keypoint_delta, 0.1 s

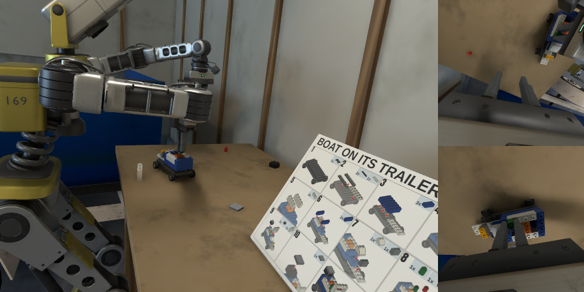R -108 320 1072, 0 100 1, 57 1 -82, 14. L -71 177 1245, 0 100 1, -81 0 -58, 38. Base. Camera 419, 2 27 96, 100 -9 0

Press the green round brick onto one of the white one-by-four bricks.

R501504500506501488490501511 L501500501 B500500500
